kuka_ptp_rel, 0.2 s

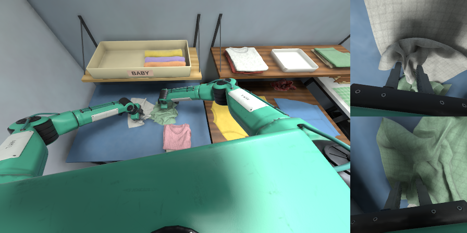R joints 64 10 -107 60 55 -47 -11, 687 -21 27, 35 8 -93, -93 17 -33, 30. L joints 60 33 -98 79 73 -46 -49, 603 148 33, 11 -26 -96, 98 -14 15, 30. Torso joints 793. Base. Camera 123 -11 807, 49 -9 -87, -18 -98 0

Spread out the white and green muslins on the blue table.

R: PTP_REL {A1 1.61, A2 1.79, A3 -0.05, A4 4.39, A5 -0.53, A6 -1.83, A7 1.93}
L: PTP_REL {A1 1.34, A2 1.51, A3 0.27, A4 2.49, A5 0.27, A6 -1.34, A7 0.65}
